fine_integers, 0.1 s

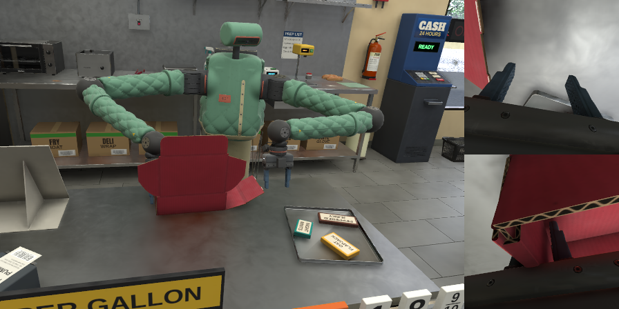R 869 -250 819, 41 12 -90, -26 97 1, 24. L 758 193 858, 21 5 -98, -26 97 0, 74. Base. Camera 1923 1 1445, -93 1 -38, -2 100 6
86938,-25044,81934,-3461,26801,875,2359,75818,19256,85796,-3832,29026,377,7437,0,0,0

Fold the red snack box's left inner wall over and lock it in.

87200,-24978,80496,-3395,26355,896,2359,75875,19232,85755,-3830,29031,393,7437,2,-7,-1
